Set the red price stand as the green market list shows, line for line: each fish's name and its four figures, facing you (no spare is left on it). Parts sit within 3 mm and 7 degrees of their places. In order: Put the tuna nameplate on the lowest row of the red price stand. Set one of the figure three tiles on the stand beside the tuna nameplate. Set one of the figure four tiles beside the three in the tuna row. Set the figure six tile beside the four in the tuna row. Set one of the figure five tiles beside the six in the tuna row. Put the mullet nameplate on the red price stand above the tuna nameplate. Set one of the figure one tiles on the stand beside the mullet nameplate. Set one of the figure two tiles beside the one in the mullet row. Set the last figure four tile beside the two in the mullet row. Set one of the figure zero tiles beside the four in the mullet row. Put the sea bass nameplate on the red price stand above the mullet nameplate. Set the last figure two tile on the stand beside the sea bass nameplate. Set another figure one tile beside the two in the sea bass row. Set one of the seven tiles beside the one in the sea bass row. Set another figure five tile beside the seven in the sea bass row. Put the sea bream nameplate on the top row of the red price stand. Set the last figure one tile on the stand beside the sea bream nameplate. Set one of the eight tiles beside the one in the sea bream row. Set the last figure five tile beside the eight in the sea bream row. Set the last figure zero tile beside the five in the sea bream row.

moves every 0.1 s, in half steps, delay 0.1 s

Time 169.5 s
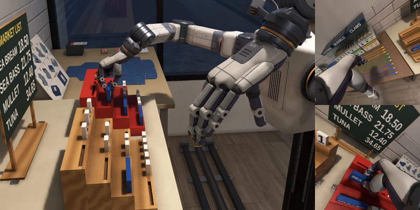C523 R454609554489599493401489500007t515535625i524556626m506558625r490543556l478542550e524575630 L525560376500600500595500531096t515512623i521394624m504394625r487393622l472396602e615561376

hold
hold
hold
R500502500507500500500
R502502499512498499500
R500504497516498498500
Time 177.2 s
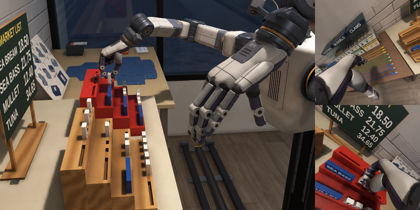C523 R452606576487599499401487491007t515536624i524559625m507557626r490542556l478541551e537576639 L525560376500600500595500531096t515512623i521394624m504394625r487393622l472396602e615561376

R500526497500500500500
hold
hold
hold
R498500501498498501500
R500500503496492501500
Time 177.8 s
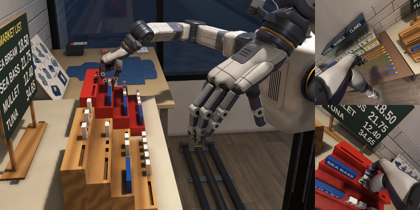C523 R452610576487599499401487491007t515536624i524559625m507557626r490542556l478541551e538577640 L525560376500600500595500531096t515512623i521394624m504394625r487393622l472396602e615560376

R501504504496492501500
R501508504
R500512500500498500500
R499514498
R499514498
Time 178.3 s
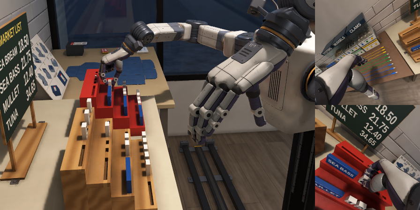C523 R452612576487599496402487487007t515536624i524559625m507557626r490542556l478541551e540577641 L525560376500600500595500531096t515512623i521394624m504394625r487393622l472396602e615560376

R500512500m499490495r500501500
hold
hold
R500502500
hold
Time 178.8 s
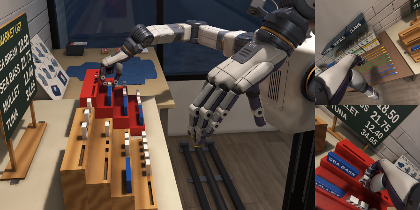C523 R452614576487599496402487487007t515536625i524559625m507557625r490543556l478541551e540577641 L525560376500600500595500531096t515512623i521394624m504394625r487393622l472396602e615560376

hold
Rt500509497i499497499m499494497
Rt500501500i500499500m500499500
R500500500500500497500t500498500i500502500m500502500
R500498500t500497500i500504500m500504500
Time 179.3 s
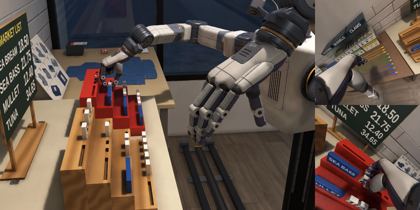C523 R452614576487599496402487487008t515535625i523559625m506557625r490543556l478541551e540577641 L525560376500600500595500531096t515512623i521394624m504394625r487393622l472396602e615560376

R499480498t500494500i500507500m500508500r500499501l500499501
R500458493r500498504l500499504
R507436462t500496500i500502501m500504500r500499503l500499503
R512428426500502503500r500499507l501498503e450480467
R511442392501502504500i500499500r500499505l501498503e431474452
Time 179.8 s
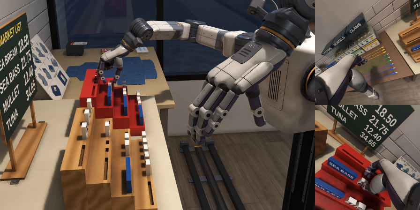C523 R452607573488599496402488487022t515528625i524566625m507566626r490541559l478540554e537576640 L525560376500600500595500531096t515512623i521394624m504394625r487393622l472396602e615560376

R506464372502502506500r500499505l501499503e415476434
R494482366502504506500
R480488364500504507500r500500502l500500502
R474492366500502507500
R473492365500502507500
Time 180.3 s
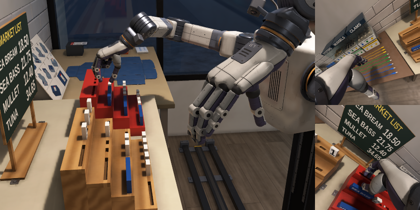C523 R452597542483599498402483490022t515528625i524565625m507565626r490540565l479539558e516571622 L525560376500600500595500531096t515512623i521394624m504394625r487393622l472396602e615561376

R473492368
R475498374500502503500
R479516403
R487534437
R494538472
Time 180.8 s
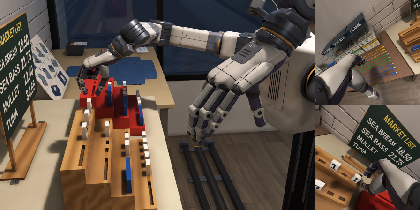C523 R446597510480598498402480491022t515528625i524565625m507566626r490540566l478538559e500569594 L525560376500600500595500531096t515512623i521394624m504394625r487393622l472396602e615561376

R497532492
R500518500
hold
R500500500
hold
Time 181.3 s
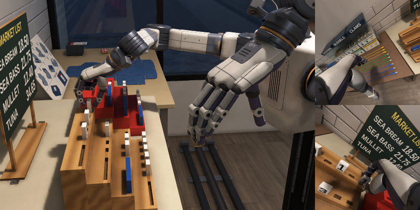C523 R445603507479598498403479491022t515528625i524565625m507565626r490540566l478538559e499572591 L525560376500600500595500531096t515512623i521394624m504394625r487393622l472396602e615561376

hold
hold
Rt500506500i500495500m500494500
hold
Rt500506500i500495500m500494500
R500500500500500497500t500506500i500495500m500494500
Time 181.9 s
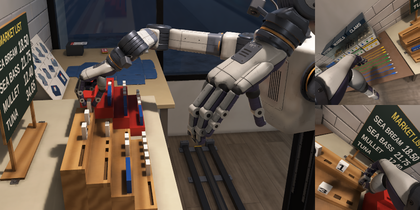C523 R445603507479598498403479491013t515533625i524561625m507560626r490540566l478538559e499572591 L525560376500600500595500531096t515512623i521394624m504394625r487393622l472396602e615561376

Rt500506500i500495500m500494500
R500496500t500502499i500499499m500498499
R500480500t500508497i499497499m499497498r500500499l500501500
R503458508t501514495i499495498m499495497r500500497l501501498
R515442544t502517494i499493497m499493496
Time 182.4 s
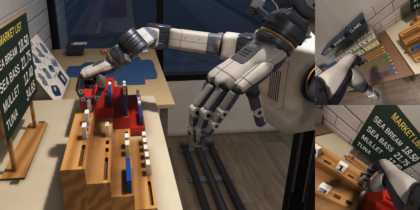C523 R445601507481598498402481491009t515534625i524558626m506558626r490540566l478539559e499571591 L525560376500600500595500531096t515512623i521394624m504394625r487393622l472396602e615561376

R529438586499500498500i499493497r500500497l501501497
R535450619500500497500m500492497r500500497
R530464633499500496500t501515495r500500497l500500498
R517478635501500494500i498493498r500500497l500500498
R504486638501500494500
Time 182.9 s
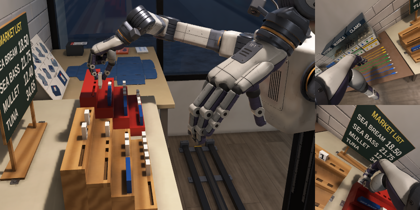C523 R451588532482598498402482491007t515535624i524558625m507558626r490540561l479540555e507567609 L525560376500600500595500531096t515512623i521394624m504394625r487393622l472396602e615561376

R498494640501500494500r500501497l500501498
R498500640500500493500
R497510642
R498522640501500494500r499501498l500501498
R497546625
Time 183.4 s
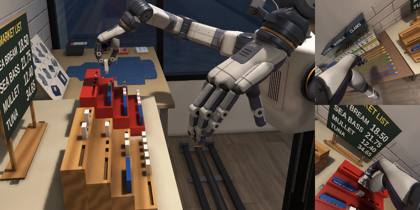C523 R451589568487599498401487491007t515535624i523558625m507557626r490541558l479541553e527571632 L525560376500600500595500531096t515512623i521394624m504394625r487393622l472396602e615561376

R497566602
R499580561r500502499
R501582524
R500566503
R499544498
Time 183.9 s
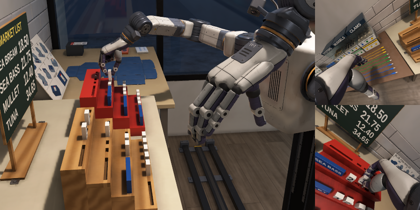C523 R451606586488599498401488491007t515535624i523558625m507557626r490543556l478542551e542576643 L525560376500600500595500531096t515512623i521394624m504394625r487393622l472396602e615561376

R499520498
hold
hold
R502500499
R502502499500496503500
R500504500502494506500
